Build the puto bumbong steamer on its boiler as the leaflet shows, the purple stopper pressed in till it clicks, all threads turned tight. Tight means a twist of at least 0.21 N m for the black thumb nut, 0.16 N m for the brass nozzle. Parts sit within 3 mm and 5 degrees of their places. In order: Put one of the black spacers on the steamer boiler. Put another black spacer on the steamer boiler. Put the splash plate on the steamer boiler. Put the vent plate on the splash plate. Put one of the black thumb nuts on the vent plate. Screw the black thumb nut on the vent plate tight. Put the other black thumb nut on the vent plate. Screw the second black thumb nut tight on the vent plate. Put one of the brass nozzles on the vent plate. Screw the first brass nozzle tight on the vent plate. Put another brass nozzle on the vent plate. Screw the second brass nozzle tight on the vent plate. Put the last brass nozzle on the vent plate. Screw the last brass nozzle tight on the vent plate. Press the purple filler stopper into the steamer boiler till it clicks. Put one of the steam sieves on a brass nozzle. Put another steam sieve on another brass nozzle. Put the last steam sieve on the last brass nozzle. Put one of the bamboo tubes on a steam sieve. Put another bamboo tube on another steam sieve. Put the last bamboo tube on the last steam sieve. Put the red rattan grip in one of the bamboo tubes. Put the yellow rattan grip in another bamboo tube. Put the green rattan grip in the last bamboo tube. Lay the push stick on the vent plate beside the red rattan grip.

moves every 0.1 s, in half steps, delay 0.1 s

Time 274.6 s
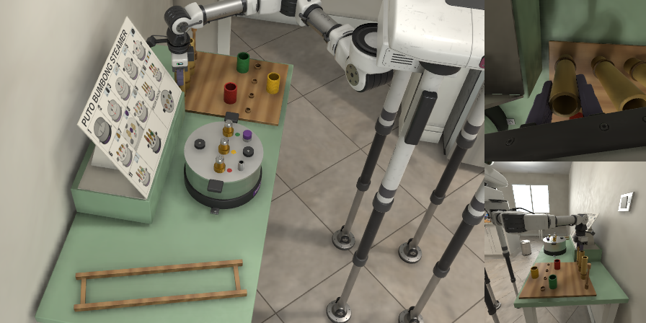C551 R469844612499600500489500599031e554785643

R500448500
R505426496
R511414490
R522406481
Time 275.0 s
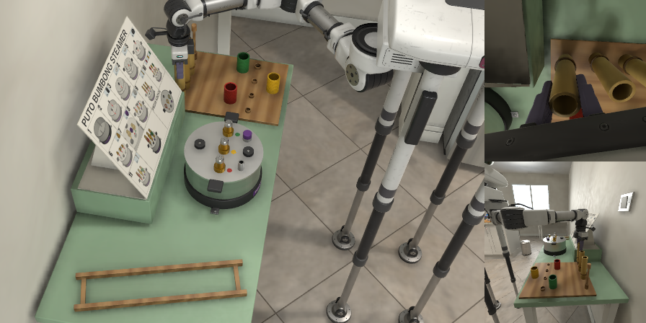C551 R469833612499600500489500599031e555778643

R532404474
R539416464e512462501
R547434454e512474503
R557454438e518474505
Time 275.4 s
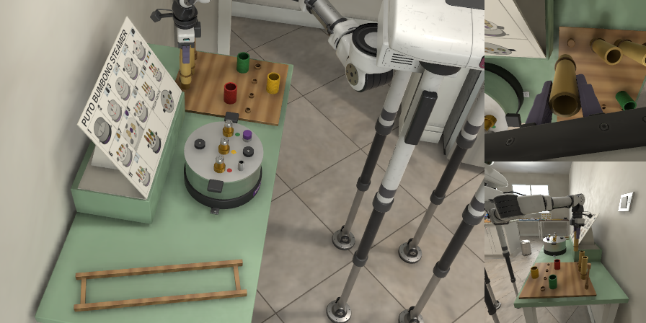C551 R476814605499600500489500599031e558770644

R565468426e522446499
R565474417e514446493
R561474412
R554474408499500498500
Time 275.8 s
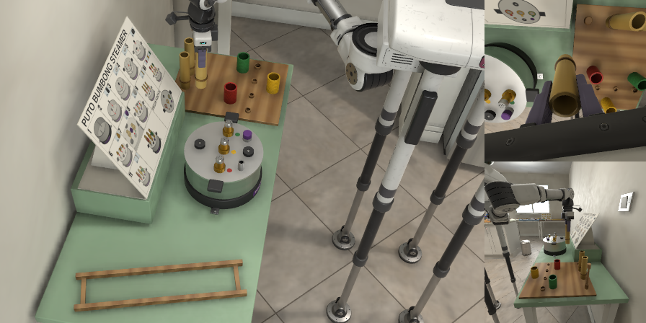C551 R490806589499600501489499599031e561760643

R551474406
R544474400
R537476399e453488467
R527482397e444490456
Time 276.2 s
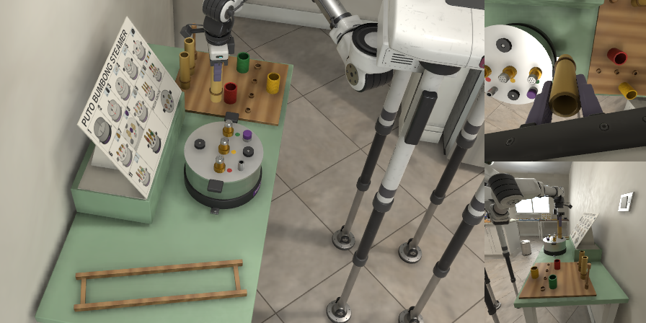C551 R500800568499600501489499599031e555755637

R519490394e442482446
R513492390e439476436
R506492389
R500490392e439482421
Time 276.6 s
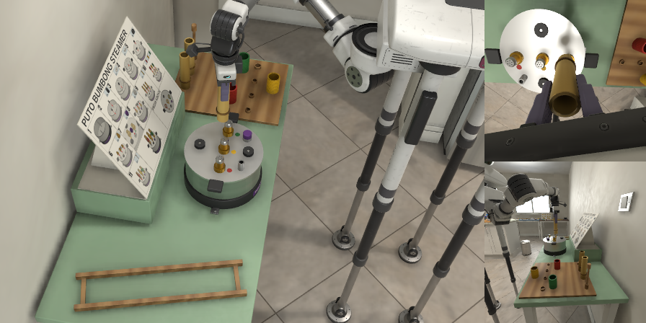C551 R504798545500600500489500599031e541750623

R494488397e438496419
R491490409e447498425
R492498426e462496438
R494510454
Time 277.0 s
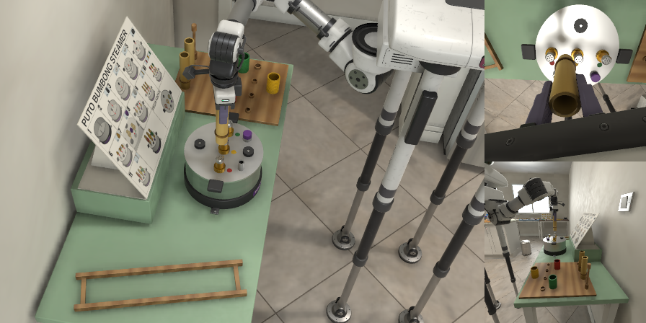C551 R502796524500600500489500599031e530749608

R497520479
R499516494
hold
hold
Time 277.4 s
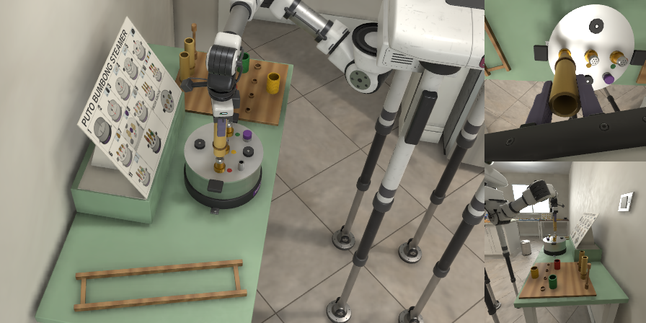C551 R502799519500600500489500599031e529750606

hold
hold
R506506499499500507500e502508508
R513514500497500512500e502514514
R516520501498500514500e500522518
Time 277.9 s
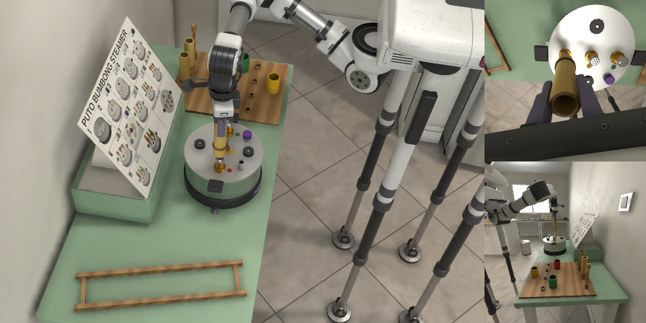C551 R503800519496600499489500599031e529751607

R513520500497500512500e498522514
R507522501e498518510
R503520501e499508503
R500516500e498508501
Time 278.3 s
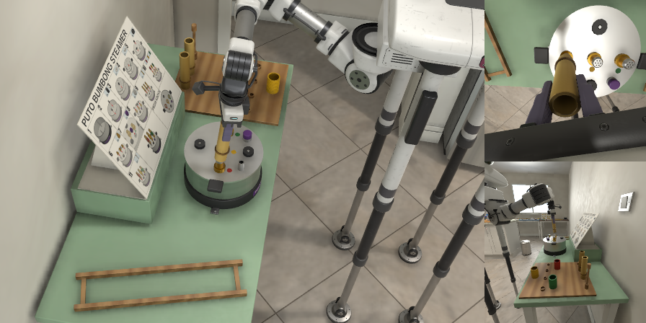C551 R505805520490599498489501599031e529755609

R500512500
R497508499
R496504500
R495504498501500497500
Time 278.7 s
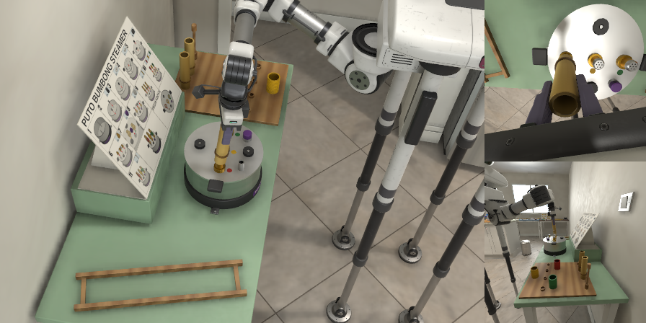C551 R505807519490599498489501599031e528756609

R495508498502500495500
R496508500501500493500
R496504500499500494500
hold
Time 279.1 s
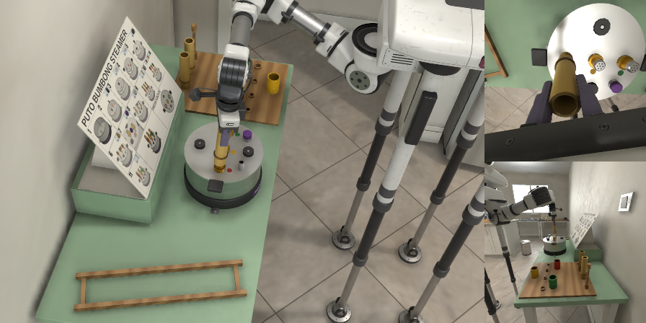C551 R504808519494600499489501599031e527757608

hold
R500500500
hold
hold
R496510500500500496500
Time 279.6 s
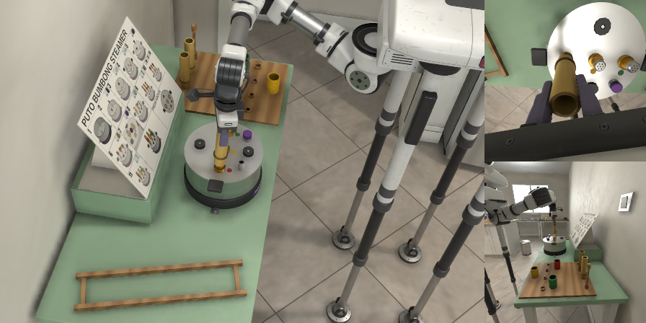C551 R503808519495600499489501599031e527757608

R494520501501500493500
R494522501501500493500
R497516499500500496520
hold
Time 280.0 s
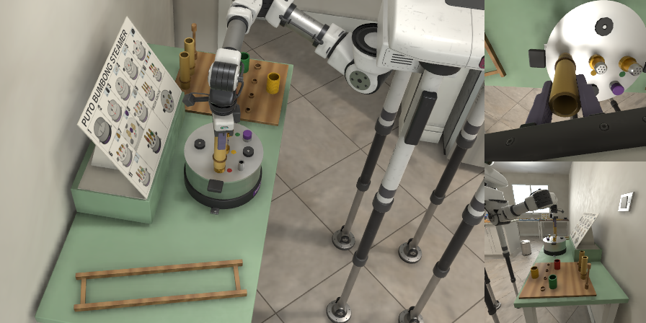C551 R502812519499600499489501599031e526760607

R500502500
hold
hold
hold
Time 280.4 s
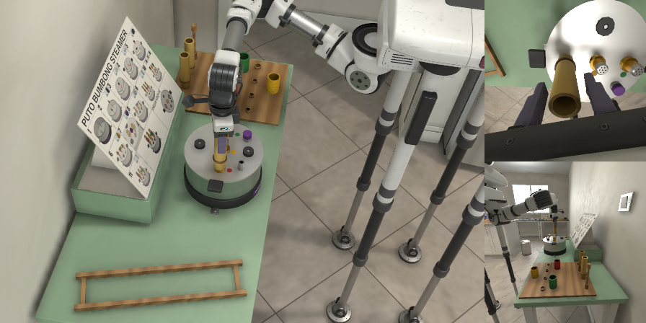C551 R502813519499600499489501599051e526760607

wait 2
R500476500502500499500
R500450500
R498434501
R497434508
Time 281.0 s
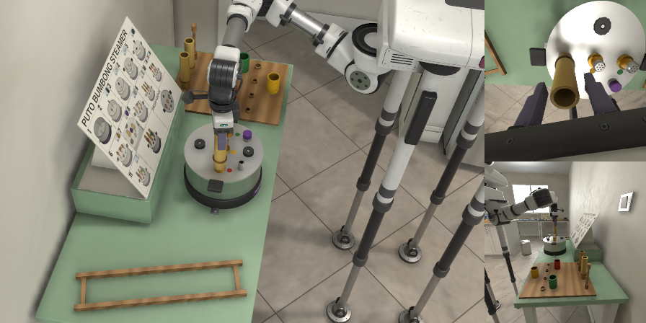C551 R502806519500600500489500599051e527756606

R492450526
R486472546500498500500
R480490571500496500500
R476502591500496500500e531524563
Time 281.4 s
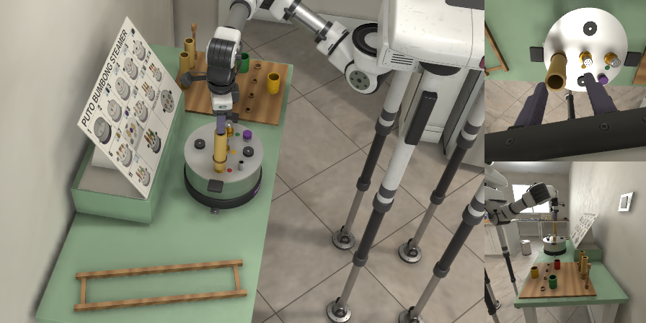C551 R500796526500600499488500599051e531754613

R473514599500496500500
R471522599500496500500
R471526598502496499500
R471528598502496499500
